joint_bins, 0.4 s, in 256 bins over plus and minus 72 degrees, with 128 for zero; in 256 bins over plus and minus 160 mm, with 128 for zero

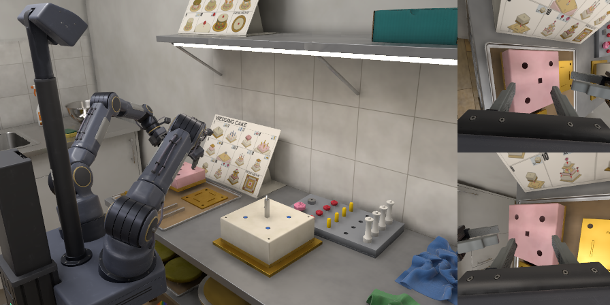R joints -31 71 13 49 -9 42 32, 587 268 139, 21 57 -79, 15 -82 -55, 64. L joints 20 46 -20 55 35 81 -47, 585 395 136, 21 -57 -79, -15 -82 55, 64. Torso joints 530. Base. Camera -377 -1096 749, 62 71 -33, 74 -67 -3

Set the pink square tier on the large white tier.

128 128 128 128 128 128 128 149 128 128 128 128 128 128 128 149 128 128 128 128
